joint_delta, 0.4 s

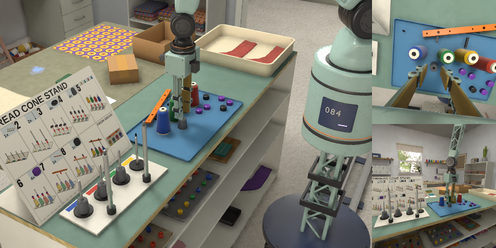R joints 57 45 125 1 10 -150, 370 -515 83, 0 0 -100, -100 -4 0, 47. Torso joints 277. Base. Camera 1592 202 931, -73 -42 -54, -50 87 1

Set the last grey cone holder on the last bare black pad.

R500533497503470497501 B500500500
